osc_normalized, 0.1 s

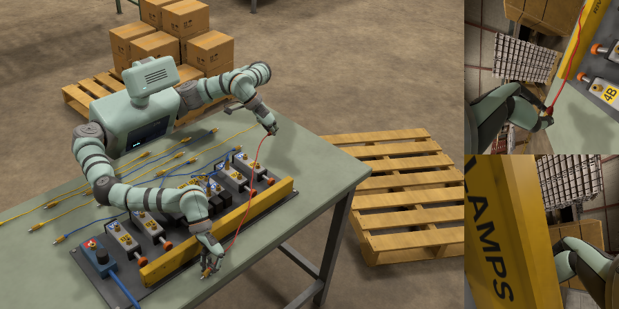R 805 -218 12, 12 -44 -89, 96 26 0, 4, tips 13 26 104, 13 48 105, 6 37 61. L 602 224 174, 0 46 -89, -100 0 0, 4, tips 13 -26 104, 13 -49 106, 5 -38 53. Base. Camera 1395 -678 1036, -57 52 -63, 66 75 2

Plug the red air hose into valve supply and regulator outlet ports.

[0.000, 0.000, 0.015, 0.000, 0.000, 0.000, 1.00, 0.000, 0.000, 0.000, 0.000, 0.000, 0.000, 0.000, 0.000, -0.008, 0.002, 0.001, 0.006, 0.000, 0.000, 0.000, 1.00, 0.000, 0.000, 0.000, 0.000, 0.000, 0.000, 0.000, 0.000, 0.000, 0.000, 0.000, 0.000]
